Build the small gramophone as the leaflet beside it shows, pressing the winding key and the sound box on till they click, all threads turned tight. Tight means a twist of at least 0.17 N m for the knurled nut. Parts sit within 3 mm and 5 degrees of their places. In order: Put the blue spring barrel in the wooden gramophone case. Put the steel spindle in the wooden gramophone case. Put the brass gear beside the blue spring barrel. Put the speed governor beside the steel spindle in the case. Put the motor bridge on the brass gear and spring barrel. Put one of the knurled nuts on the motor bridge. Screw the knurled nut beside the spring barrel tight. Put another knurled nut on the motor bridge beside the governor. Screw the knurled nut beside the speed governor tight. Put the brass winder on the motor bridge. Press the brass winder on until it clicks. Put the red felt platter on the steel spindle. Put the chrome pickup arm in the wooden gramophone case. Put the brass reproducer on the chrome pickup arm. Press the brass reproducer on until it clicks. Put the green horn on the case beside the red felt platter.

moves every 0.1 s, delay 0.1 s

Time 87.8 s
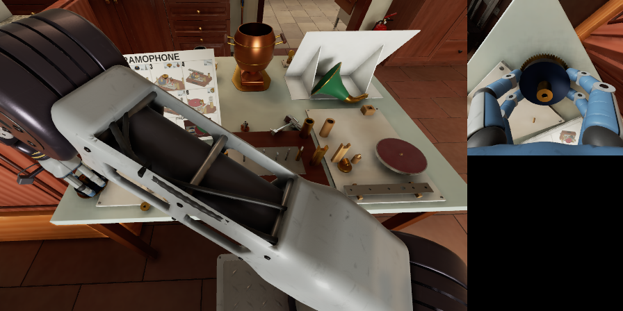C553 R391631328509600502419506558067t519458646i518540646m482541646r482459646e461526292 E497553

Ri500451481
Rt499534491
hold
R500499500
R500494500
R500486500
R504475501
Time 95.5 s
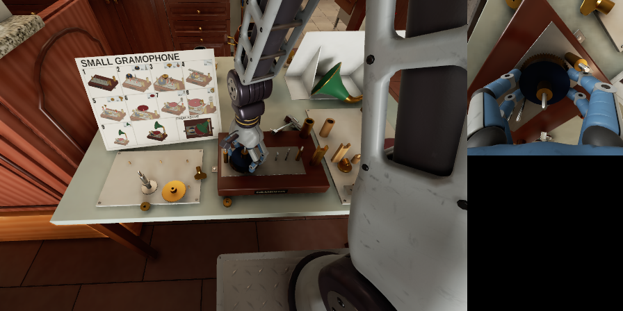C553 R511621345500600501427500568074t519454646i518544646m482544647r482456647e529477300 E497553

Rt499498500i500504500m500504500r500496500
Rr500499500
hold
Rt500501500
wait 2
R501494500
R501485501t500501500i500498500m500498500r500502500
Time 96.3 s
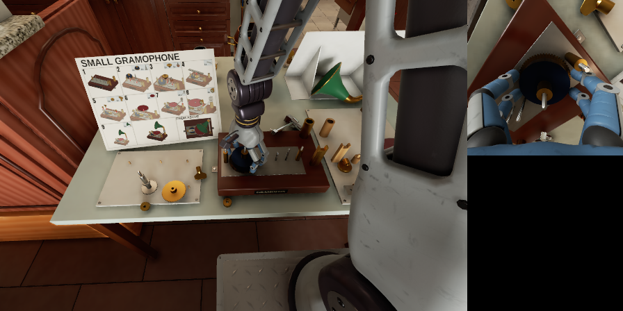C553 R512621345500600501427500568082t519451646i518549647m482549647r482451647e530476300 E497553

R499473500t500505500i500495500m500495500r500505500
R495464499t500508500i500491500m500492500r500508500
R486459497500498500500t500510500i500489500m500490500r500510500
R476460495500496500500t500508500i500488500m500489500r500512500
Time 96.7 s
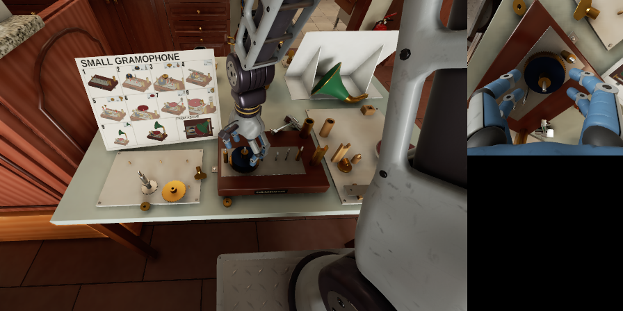C553 R510608344500600501426500568070t519457646i518543647m482544647r482456647e533470288 E497553

R464470492499495500500t500509500i500488500m500488500r500512500
R454483491499494500500t500509500i500488500m500488500r500512500
R449493490500495500500t500511500i500488500m500488500r500512500
R448497489500495500500t500511500i500495500m500495500r500505500
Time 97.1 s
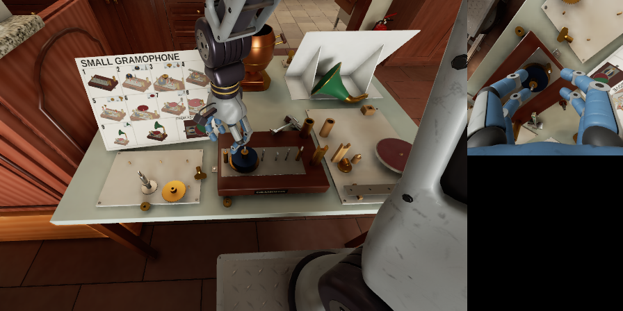C553 R493597341501600501421500562045t519468646i518529647m482530647r482470647e528469283 E497553

R448500489499495500500t500505500i500495500m500495500r500505500
R448501489499495501500i500499500m500499500r500501500
R449501488500495501500t500507498i500487497m500487497r500513497
R449501488500496501500t500501500i500499500m500498500r500501500
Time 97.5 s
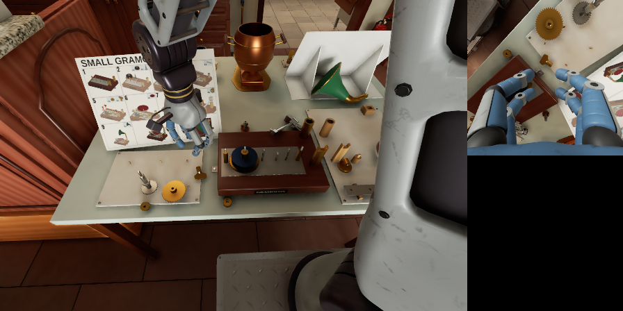C553 R470596336501600500417501556032t519476646i518524647m482525647r482476647e518473284 E497553

R448503489500495501500t500506499i500491498m500491498r500509498
R450507490499494500500t500498501i500504501m500504501r500496501
R457515491499495500500i500504501
R466522492500497501500
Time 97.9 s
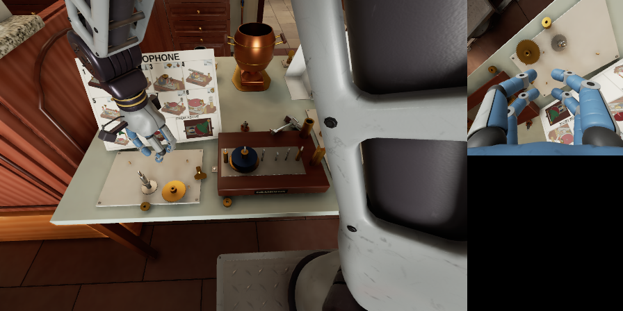C553 R448599331501600500413501549023t519480646i518518646m482519646r482481646e504479286 E497553

R478520495500498501500
R488514498
R496508499500499501500
hold
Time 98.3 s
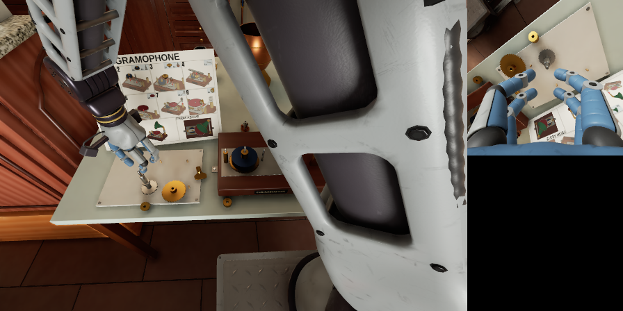C553 R440606329501600500412501547029t519478646i518522647m482522646r482478646e499483287 E497553

hold
hold
R499503501
R498508501
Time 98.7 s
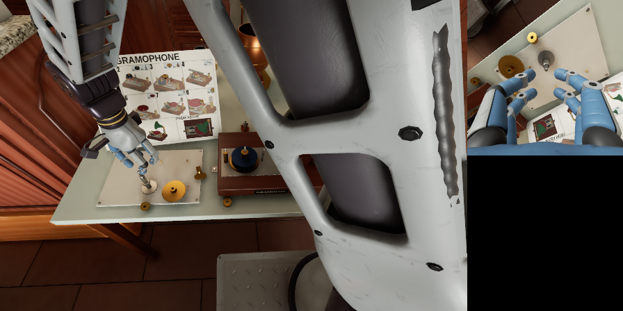C553 R440607329500600500411500546029t519478646i518522647m482522646r482478646e498483288 E497553

R498515501
R498520501
R499522500
R500521500
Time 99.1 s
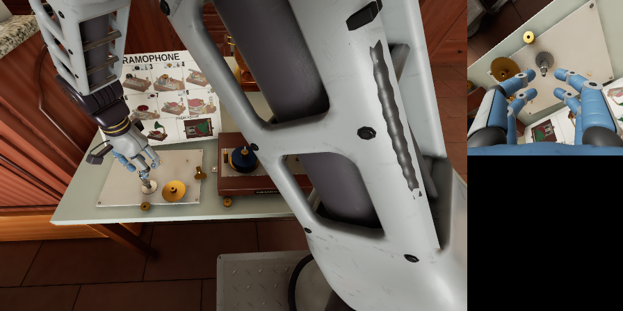C553 R439615330500600500411500546029t519478646i518522647m482522646r482478646e494487290 E497553

R500516500
R501511500
R500505500
R500502500
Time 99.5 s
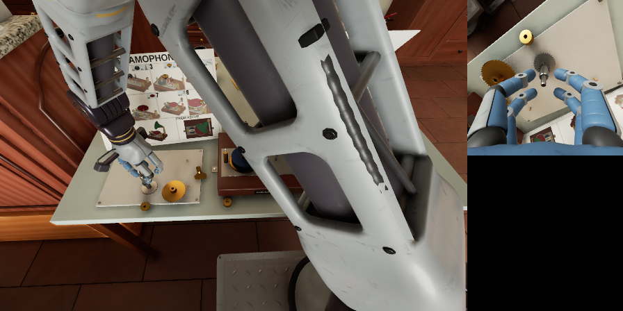C553 R439620330500600500411500546029t519478646i518522647m482522646r482478646e492489292 E497553

hold
Rt500501500i500498500m500499500r500501500
Rt500504500i500495500m500496500r500504500
hold
Rt500504500i500495500m500496500r500504500
Rt500504500i500495500m500496500r500504500
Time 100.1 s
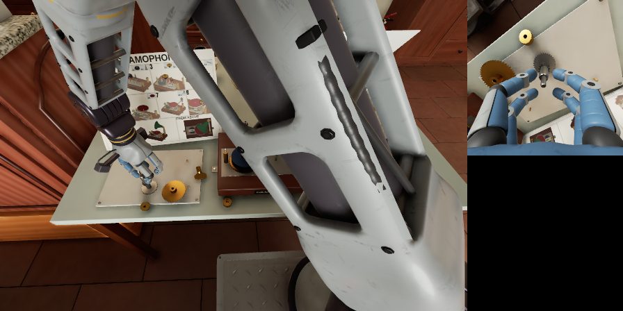C553 R439620330500600500411500546021t519481646i518518647m482519646r482481646e492489292 E497553

Rt500504500i500495500m500496500r500504500
Rt500504500i500495500m500496500r500504500
Rt500504500i500495500m500496500r500504500
Rt500499500i500495500m500496500r500504500
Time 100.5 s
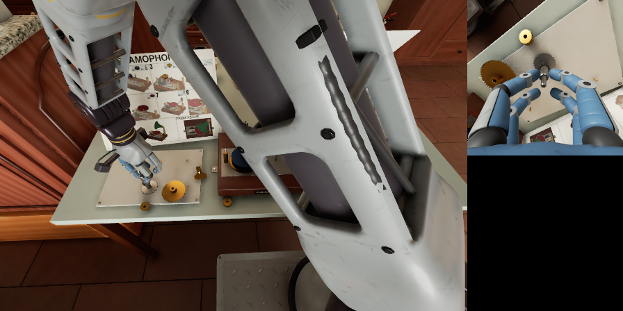C553 R439620330500600500411500546013t519485646i518514647m482515646r482485646e492489292 E497553

Ri500500499m500496500r500504500
Ri500500499m500495500r500505500
Rm500495500r500505500
Rm500495500r500505500
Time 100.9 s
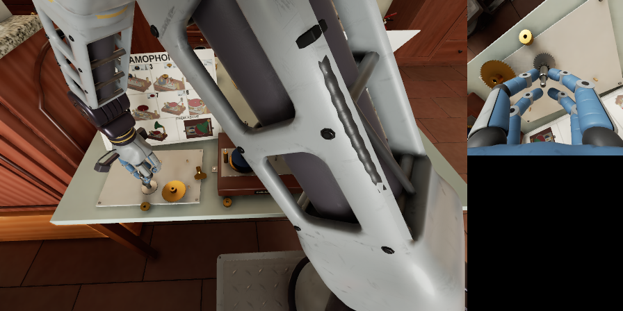C553 R439620330500600500411500546013t519484647i518513646m482510646r482490646e492489292 E497553

Rm500495500r500505500
Rt500505498i500493497m500493497r500507497
Rt500516493i500477489m500479488r500521488
Rt500525487i500465479m500467477r500533477
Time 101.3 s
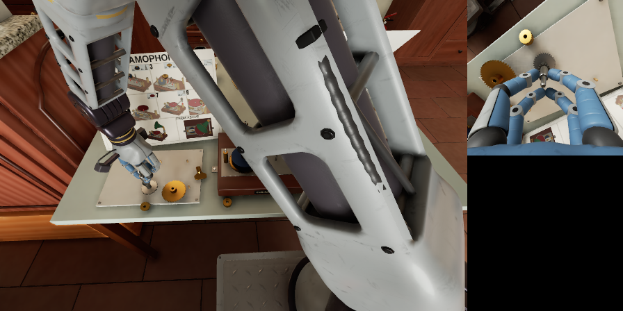C553 R439620330500600500411500546009t519486646i518511646m482506646r482494646e492489292 E497553

Rt500527486i500464477m500465475r500535475
hold
hold
R500493500
R500485500
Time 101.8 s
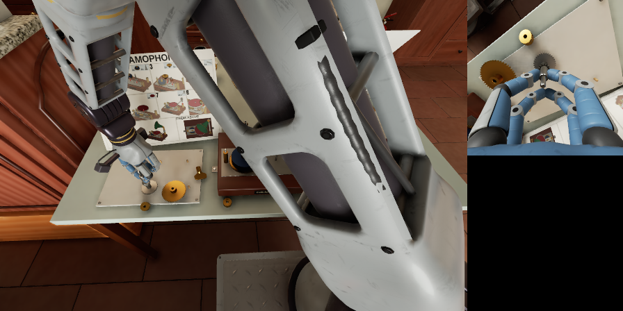C553 R439619330500600500411500546007t519487646i518510645m482505645r482495645e493489292 E497553

R502475500
R504467501
R509458502
R514454503
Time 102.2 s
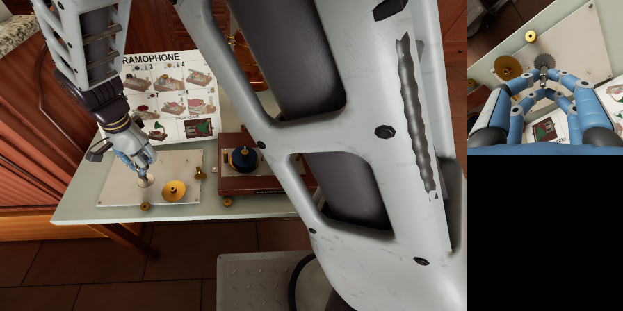C553 R440608330500600500411500546007t519487646i518510645m482505645r482495645e497484289 E497553

R522454505
R530460507
R540471508
R547482510
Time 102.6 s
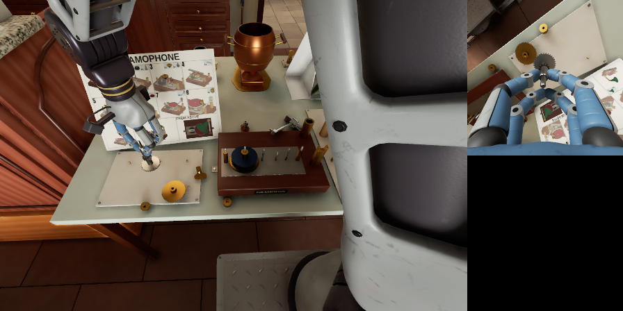C553 R454589333500600500411500546007t519487646i518510645m482505645r482495645e514473282 E497553

R550492511
R551497511
R551500510
R551500510
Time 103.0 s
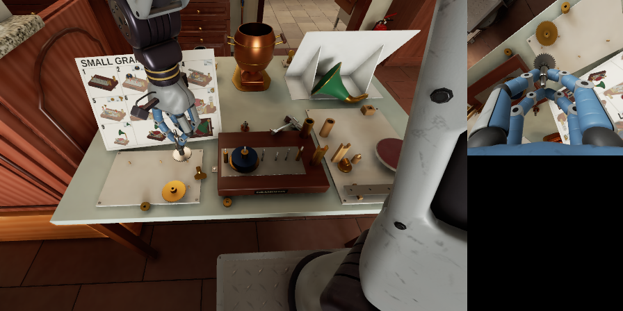C553 R476586337500600500411500546007t519487646i518510645m482505645r482495645e526469279 E497553

R551500511
R551499511
R551499511
R551499510
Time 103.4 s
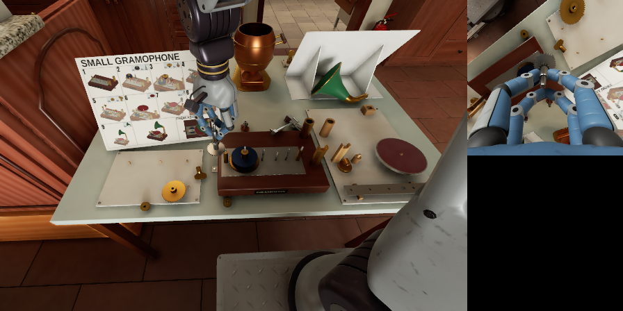C553 R499586342500600500411500546007t519487646i518510645m482505645r482495645e536466277 E497553

R552500510
R551501511
R551503511
R549507510
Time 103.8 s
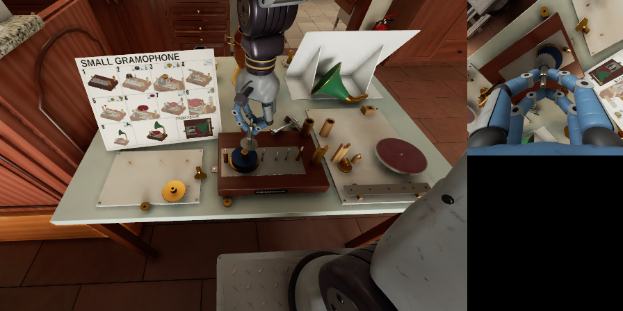C553 R522587347500600500411500546007t519487646i518510645m482505645r482495645e542466276 E497553

R543515509500500500500
R534521507
R523519505
R513513503
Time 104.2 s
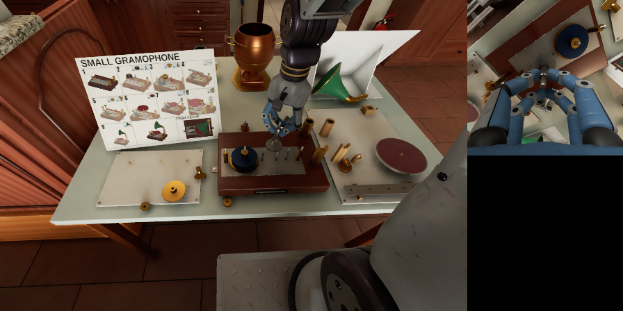C553 R537595350499600500411500546007t519487646i518510645m482505645r482495645e546467282 E497553

R505507501
hold
hold
hold
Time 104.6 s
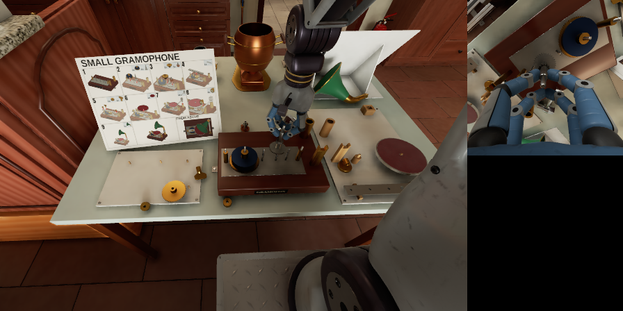C553 R538597350500600500411500546007t519487646i518510645m482505645r482495645e546467284 E497553

R501500500
R502502500
R502504500
R502505499
R501506499
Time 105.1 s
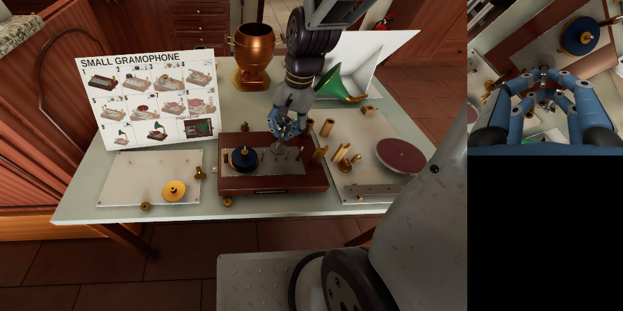C553 R539598350500600500411500546007t519487646i518510645m482505645r482495645e546468285 E497553

R501506500
R501505500
R500505499
R500505500
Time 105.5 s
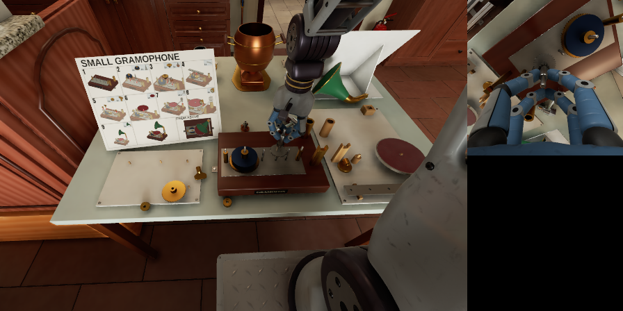C553 R539600350500600500411500546007t519487646i518510645m482505645r482495645e546468286 E497553

R500505500
R500503500
hold
hold
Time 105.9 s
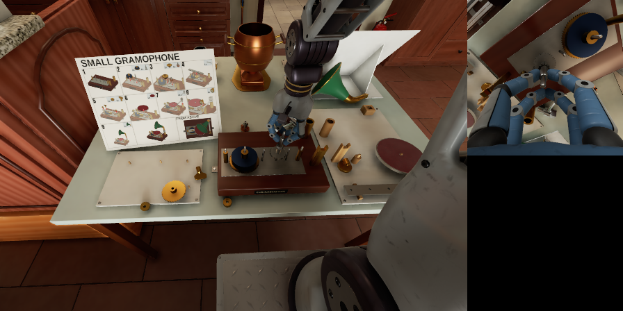C553 R539602350500600500411500546007t519487646i518510645m482505645r482495645e546469288 E497553

R500505500
R500511500
R500516500
R500517500
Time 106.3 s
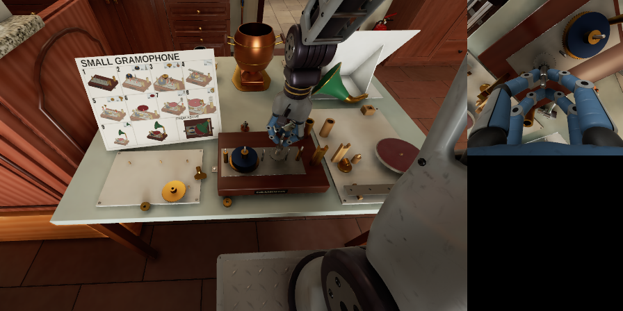C553 R539606350500600500411500546007t519487646i518510645m482505645r482495645e546470291 E497553

R500513500
R500508500
hold
hold
